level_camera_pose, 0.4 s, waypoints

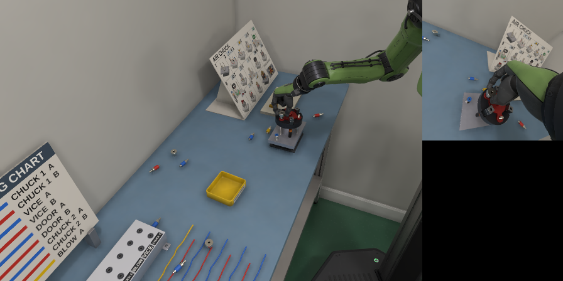R 206 746 1011, -2 100 -2, -59 0 81, 4, tips 4 33 124, 25 60 125, 7 45 74, -10 41 67. Base. Camera 898, -4 65 76, 100 7 0
R552686503498600498441500581004t500500500i500500500m500500500r500500500 B500500500

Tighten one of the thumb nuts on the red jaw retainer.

R551686503498600498441500581000t514507497i491495498m500500499
